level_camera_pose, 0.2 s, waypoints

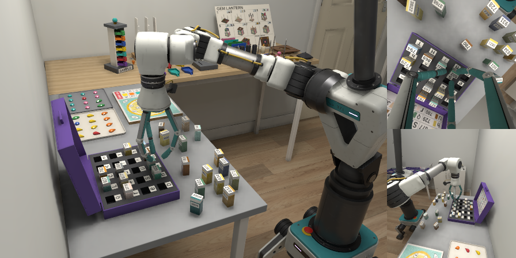R -90 501 739, 0 100 -2, 45 -2 -89, 30, tips 0 -21 199, 18 10 199, -18 10 199. Base. Camera 594, 1 49 87, 100 -3 0
R477625435500600498545498411030t500500500i500500500m500500500 B500500500

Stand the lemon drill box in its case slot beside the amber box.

R494626436501600499548499413030t500499500m499500500
